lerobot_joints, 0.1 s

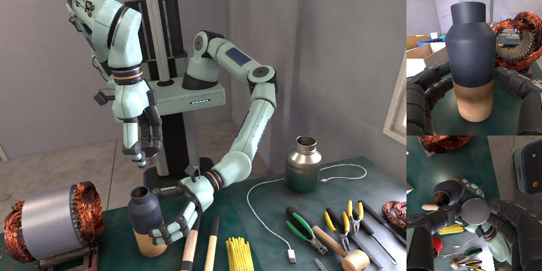R joints -15 57 -2 47 -48 98 -171, 748 -103 239, 0 0 -100, -93 36 0, 40, tips 0 -32 176, 15 31 178, -15 32 178. L joints 22 92 50 61 23 34 -44, 815 -124 82, 38 -92 -12, -92 -38 0, 70, tips 0 46 177, 15 -47 178, -15 -47 178. Torso joints 481. Camera 1306 -52 576, -86 14 -49, 21 97 -9
{"right_j1.pos": -15.3, "right_j2.pos": 57.2, "right_j3.pos": -1.6, "right_j4.pos": 46.9, "right_j5.pos": -48.4, "right_j6.pos": 97.9, "right_j7.pos": -170.8, "right_grip.pos": 27, "right_thumb_x.pos": 0.0, "right_thumb_y.pos": -31.5, "right_thumb_z.pos": 175.9, "right_index_x.pos": 15.2, "right_index_y.pos": 30.8, "right_index_z.pos": 177.9, "right_middle_x.pos": -15.2, "right_middle_y.pos": 32.1, "right_middle_z.pos": 178.0, "left_j1.pos": 21.6, "left_j2.pos": 92.0, "left_j3.pos": 50.2, "left_j4.pos": 61.0, "left_j5.pos": 23.0, "left_j6.pos": 33.5, "left_j7.pos": -44.5, "left_grip.pos": 46, "left_thumb_x.pos": 0.0, "left_thumb_y.pos": 46.0, "left_thumb_z.pos": 176.7, "left_index_x.pos": 15.2, "left_index_y.pos": -46.7, "left_index_z.pos": 178.5, "left_middle_x.pos": -15.2, "left_middle_y.pos": -46.6, "left_middle_z.pos": 178.5, "t1.pos": 480.5}

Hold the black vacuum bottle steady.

{"right_j1.pos": -15.3, "right_j2.pos": 57.2, "right_j3.pos": -1.6, "right_j4.pos": 46.9, "right_j5.pos": -48.4, "right_j6.pos": 97.9, "right_j7.pos": -170.8, "right_grip.pos": 17, "right_thumb_x.pos": 0.0, "right_thumb_y.pos": -2.6, "right_thumb_z.pos": 164.8, "right_index_x.pos": 15.2, "right_index_y.pos": 6.9, "right_index_z.pos": 170.0, "right_middle_x.pos": -15.2, "right_middle_y.pos": 7.2, "right_middle_z.pos": 170.0, "left_j1.pos": 21.6, "left_j2.pos": 92.0, "left_j3.pos": 50.2, "left_j4.pos": 61.1, "left_j5.pos": 23.0, "left_j6.pos": 33.5, "left_j7.pos": -44.5, "left_grip.pos": 35, "left_thumb_x.pos": 0.0, "left_thumb_y.pos": 39.9, "left_thumb_z.pos": 176.2, "left_index_x.pos": 15.2, "left_index_y.pos": -44.1, "left_index_z.pos": 177.9, "left_middle_x.pos": -15.2, "left_middle_y.pos": -43.4, "left_middle_z.pos": 177.5, "t1.pos": 480.5}
